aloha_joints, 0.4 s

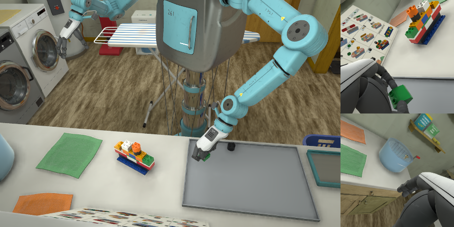R joints 30 45 -18 116 38 -89 30, 476 -308 282, 0 0 -100, 100 0 0, 96, tips 15 -12 123, 21 106 124, 4 106 125. L joints 81 71 -135 102 -5 -23 104, 383 400 70, 1 -1 -100, -100 9 -1, 16, tips 18 -25 107, 17 -67 108, 7 -45 63. Torso joints 509. Base. Camera 823 729 794, -48 -56 -68, -73 68 -5
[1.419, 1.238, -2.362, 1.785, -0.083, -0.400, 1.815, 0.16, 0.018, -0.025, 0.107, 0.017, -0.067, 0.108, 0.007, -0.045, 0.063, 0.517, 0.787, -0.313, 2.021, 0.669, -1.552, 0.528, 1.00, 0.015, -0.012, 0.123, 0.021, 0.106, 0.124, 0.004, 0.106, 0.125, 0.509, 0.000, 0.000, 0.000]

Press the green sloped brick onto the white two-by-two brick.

[1.305, 1.187, -2.135, 1.891, 0.203, -0.756, 1.785, 0.00, 0.020, -0.045, 0.097, 0.021, -0.048, 0.097, 0.007, -0.045, 0.063, 0.518, 0.788, -0.313, 2.021, 0.670, -1.553, 0.527, 1.00, 0.015, -0.012, 0.123, 0.021, 0.106, 0.124, 0.004, 0.106, 0.125, 0.508, 0.000, 0.000, 0.000]
